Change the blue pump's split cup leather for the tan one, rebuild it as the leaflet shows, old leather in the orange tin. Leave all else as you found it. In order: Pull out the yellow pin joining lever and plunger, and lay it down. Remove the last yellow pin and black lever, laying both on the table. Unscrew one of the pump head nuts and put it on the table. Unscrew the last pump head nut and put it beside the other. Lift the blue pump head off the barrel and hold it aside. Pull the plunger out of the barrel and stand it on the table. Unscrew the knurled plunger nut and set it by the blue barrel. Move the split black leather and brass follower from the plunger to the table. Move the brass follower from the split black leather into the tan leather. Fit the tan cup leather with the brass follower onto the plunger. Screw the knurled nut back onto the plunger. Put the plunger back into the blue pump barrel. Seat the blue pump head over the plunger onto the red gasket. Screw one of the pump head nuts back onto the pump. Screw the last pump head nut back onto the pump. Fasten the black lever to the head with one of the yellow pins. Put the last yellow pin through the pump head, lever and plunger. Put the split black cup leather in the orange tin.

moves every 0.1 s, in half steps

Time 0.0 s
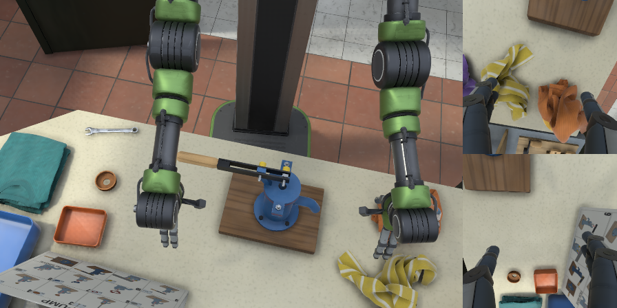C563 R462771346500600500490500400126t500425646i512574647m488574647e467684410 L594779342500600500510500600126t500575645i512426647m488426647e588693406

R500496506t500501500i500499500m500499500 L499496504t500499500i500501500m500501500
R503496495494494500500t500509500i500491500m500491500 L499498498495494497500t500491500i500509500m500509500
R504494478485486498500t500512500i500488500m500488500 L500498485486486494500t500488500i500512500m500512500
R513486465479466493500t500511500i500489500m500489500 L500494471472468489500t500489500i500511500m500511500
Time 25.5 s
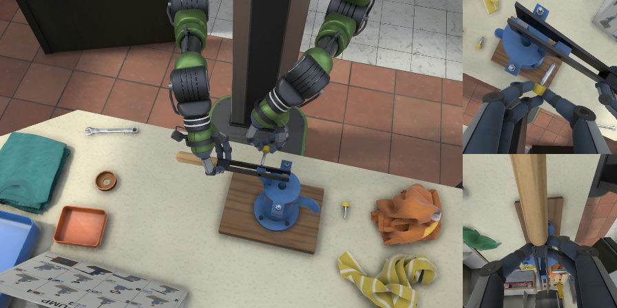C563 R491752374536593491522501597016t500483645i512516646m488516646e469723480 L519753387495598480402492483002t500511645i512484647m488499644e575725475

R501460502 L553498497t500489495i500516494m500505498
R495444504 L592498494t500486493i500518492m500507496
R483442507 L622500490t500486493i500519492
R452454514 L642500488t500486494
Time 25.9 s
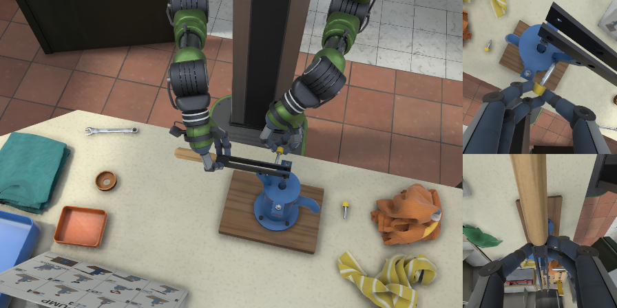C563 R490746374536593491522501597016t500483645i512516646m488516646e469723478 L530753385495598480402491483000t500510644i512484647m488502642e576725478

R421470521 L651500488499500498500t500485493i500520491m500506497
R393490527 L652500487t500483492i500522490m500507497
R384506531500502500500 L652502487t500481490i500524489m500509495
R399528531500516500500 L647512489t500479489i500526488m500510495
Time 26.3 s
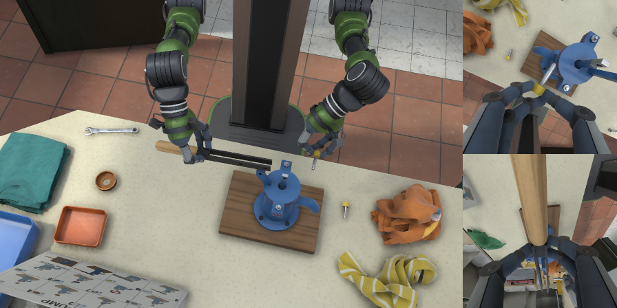C563 R477743377536593491523501597016t500483645i512516646m488516646e466723480 L553753383495598480402491483000t500510644i512484647m488503642e577725480

R423552531502532501500 L638524489
R458580527502554501500 L625544493503498497500m500509495
R486606525505570503500 L613562494506498498500
R507624523505580503500 L597584497510496497500
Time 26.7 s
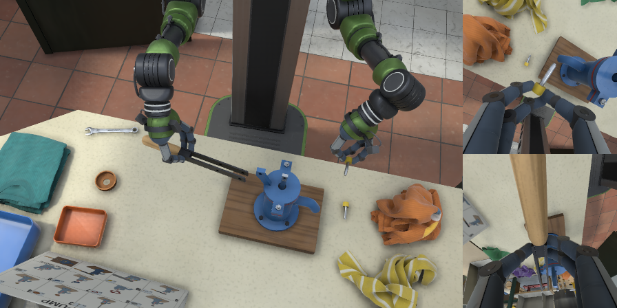C563 R467754381534593484545499589016t500483645i512516646m488516646e467724489 L574758381495598481402492482000t500509644i512484647m488504642e577725478

R516634520503586503500 L581604499512494497500
R522640519503586503500 L567622501513494496500
R524642518501588502500 L557634504513494496500
R524642518502586501500 L552642506513494496500
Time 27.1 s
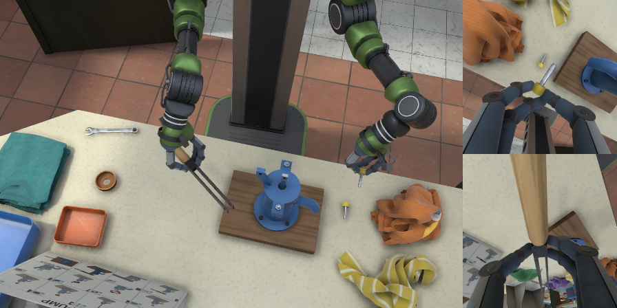C563 R470776384523594474580497560016t500483645i512516646m488516646e468725496 L586776381497599487402494479000t500509644i512484647m488504642e578725474

R521642517501584502500 L545646506512494497500
R516642512501566502500 L535646505
R511640509501544502500 L522644504505498496500
R506620507501524502500 L512624505
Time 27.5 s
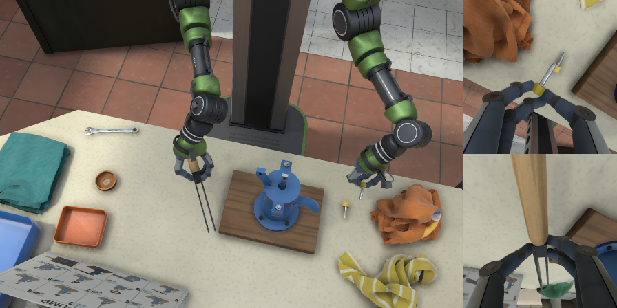C563 R473799385511594468597498526016t500483645i512516646m488516646e469725491 L592800381498600493403497476000t500509644i512484647m488504642e580724468

R502596506 L504600505t500480490i500527487
R499564504 L501568504
R499542504 L499544504
L499522502498500501500
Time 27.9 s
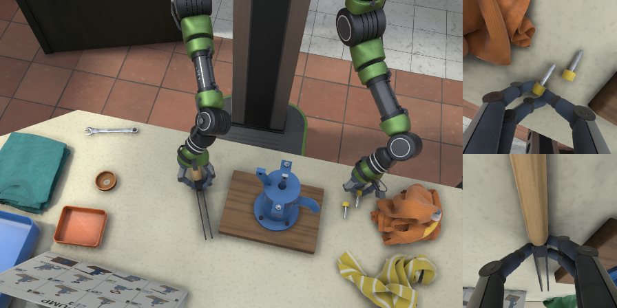C563 R473812386509594468598498521016t500483645i512516646m488516646e470724485 L592813381499600494403498476000t500510644i512484647m488504642e582724464

R501510504t500518493i500483493m500483493 Lt500485493i500521491m500507496
Rt500506498i500494498m500494498 Lt500495498i500507498m500502499
Rt500499500i500501500m500501500 L499500502t500501500i500499500m500499500
Rt500498500i500502500m500502500 Lt500502500i500498500m500498500
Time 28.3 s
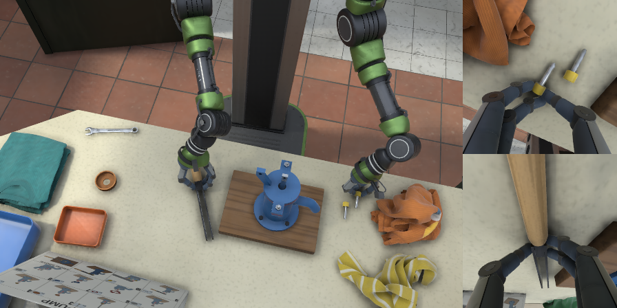C563 R473814386509594468598498521018t500482645i512517646m488517646e470724485 L592815382499600493403497476001t500511644i512483647m488503642e582723463

Rt500498500i500503500m500503500 Lt500503500i500497500m500497500
Rt500497500i500504500m500504500 Lt500503500i500496500m500496500
Rt500490500i500509500m500509500 Lt500508500i500492499m500484502
R499500502t500492500 Lt500507501i500492500m500481504
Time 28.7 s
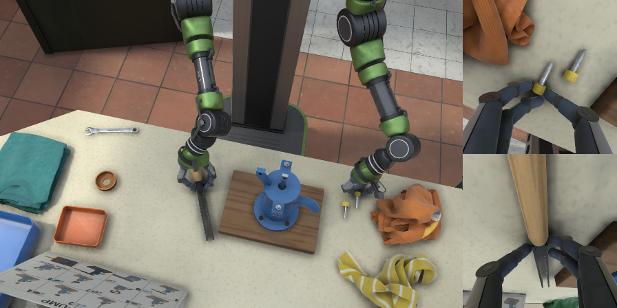C563 R473814386509594468598498521028t500477645i512522646m488522646e470724485 L592815382499600493403497476010t500515644i512478647m488498643e582723463

Rt500494500i500506500 Lt500506501i500496500m500483504
Li500502500m500490502
R498496501 L501494502i500504500m500495501
R498476501 L501478502t500501500i500504500m500496501
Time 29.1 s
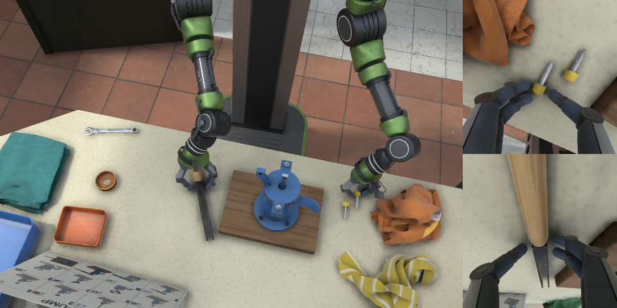C563 R473814386509594468598498521039t500471645i512527646m488527646e470724485 L592815382499600493403497476025t500521645i512476647m488481646e582723463

R501452502 L499454502
R501416502 L497422503t500501500
R505388503498498499500t500504500i500496500m500497500 L495394506
R509368502493492496500t500504499i500498500m500498500 L489376512
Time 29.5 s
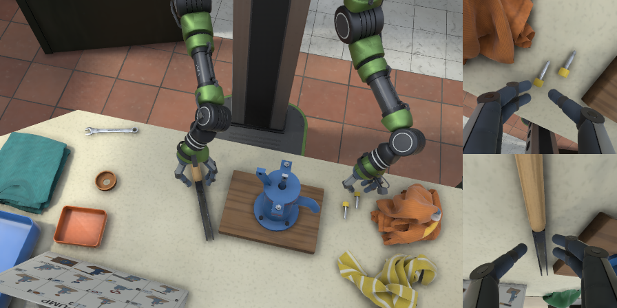C563 R473803386509594467598498521038t500472645i512527646m488527646e470724489 L592805382499600493403497476026t500522645i512479647m488479647e581724467

R517362501488486493500t500512497i500491498m500491498 L479370521
R525358501481478491500t500501500i500499500m500499500 L467370530
R533358499474472491500t500508498i500493499m500494499 L457372538
R537360498472470489500t500497501i500502501m500502501 L452376543
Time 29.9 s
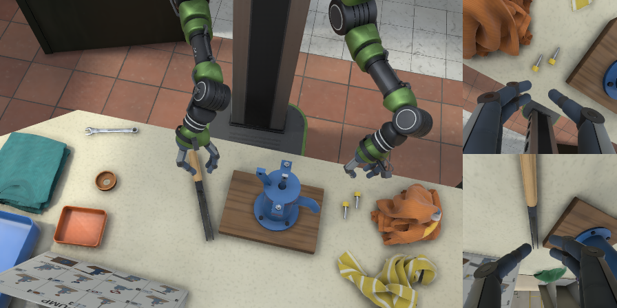C563 R477782385516591461595496531027t500478644i512522646m488522646e468725497 L588785385499600493403497476026t500522645i512479647m488479647e578725475

R539360497469468488500t500504500i500497500m500497500 L453382545
R541360497469468488500t500496502i500502501m500502501 L459402539
R541360497469468486500 L467424530
R541362497469468488500t500496501 L480454518
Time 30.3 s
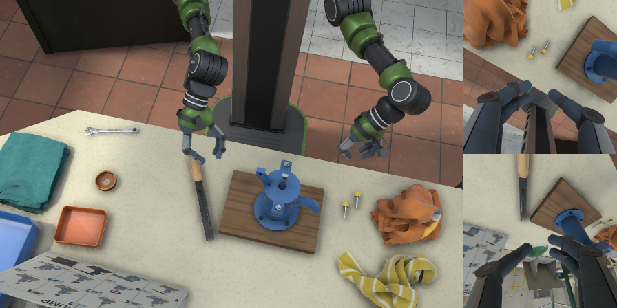C563 R483760384529582451588497547027t500478645i512522646m488522646e467725504 L582769391499600493403497476026t500522645i512479647m488479647e576725482

R538368495471470487500 L490476509
R530388497474474491500i500501500
R525414499481480491500
R515446502
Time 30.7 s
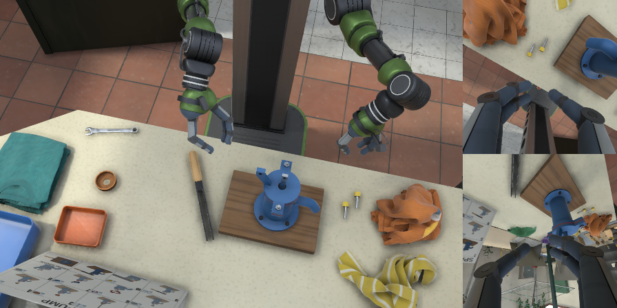C563 R489741383541573445580500559030t500476646i512523647m488523646e466725506 L580766392499600493403497476026t500522645i512479647m488479647e575725482

hold
hold
hold
hold
hold
